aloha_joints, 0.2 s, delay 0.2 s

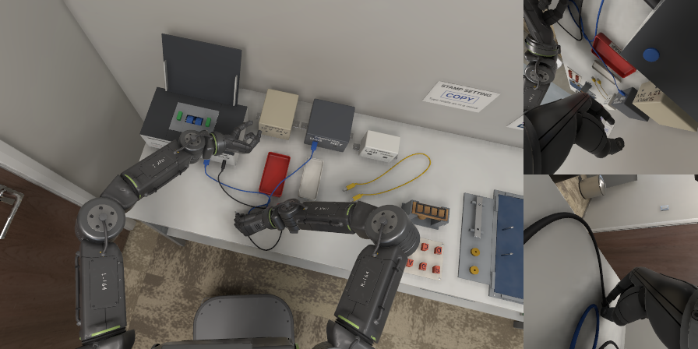R joints 92 35 -135 104 17 15 -3, 444 -27 11, 50 45 -74, -63 77 4, 1, tips 11 29 104, 13 49 106, 5 37 60, -8 34 54, -18 33 48. L joints 94 14 -119 63 13 27 -30, 672 -76 181, 77 -63 -9, 58 63 52, 14, tips 13 -21 104, 13 -58 106, 5 -36 62, -8 -34 55, -18 -33 50. Torso joints 762. Base. Camera 218 -74 1159, 31 -2 -95, -4 -100 1
[1.632, 0.248, -2.076, 1.102, 0.219, 0.464, -0.525, 0.18, 0.013, -0.021, 0.104, 0.013, -0.058, 0.106, 0.005, -0.036, 0.062, -0.008, -0.034, 0.055, -0.018, -0.033, 0.050, 1.599, 0.608, -2.353, 1.816, 0.305, 0.257, -0.055, 0.01, 0.011, 0.029, 0.104, 0.013, 0.049, 0.106, 0.005, 0.037, 0.060, -0.008, 0.034, 0.054, -0.018, 0.033, 0.048, 0.762, 0.000, 0.000, 0.000]

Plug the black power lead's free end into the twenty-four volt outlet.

[1.630, 0.241, -2.078, 1.087, 0.219, 0.471, -0.521, 0.18, 0.013, -0.020, 0.104, 0.013, -0.058, 0.106, 0.005, -0.036, 0.062, -0.008, -0.034, 0.054, -0.018, -0.033, 0.049, 1.597, 0.604, -2.355, 1.805, 0.305, 0.261, -0.054, 0.00, 0.013, 0.044, 0.100, 0.016, 0.030, 0.099, 0.005, 0.037, 0.056, -0.008, 0.034, 0.051, -0.017, 0.033, 0.045, 0.762, 0.000, 0.000, 0.000]
